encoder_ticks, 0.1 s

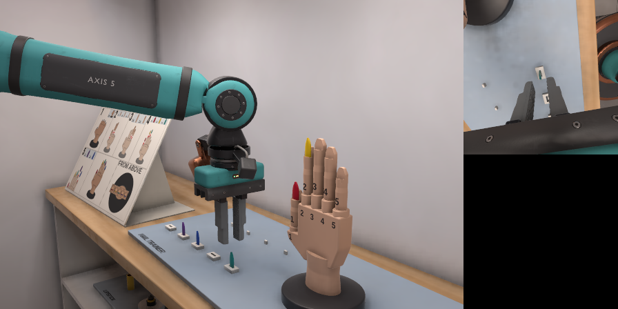R joints -6 -14 115 0 78 -116, 510 50 79, 0 0 -100, -84 -54 0, 20. Camera 525 -694 363, -1 98 -19, 100 1 -2
1975,1894,3357,2046,2941,726,20

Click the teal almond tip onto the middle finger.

1975,1895,3367,2048,2930,725,20
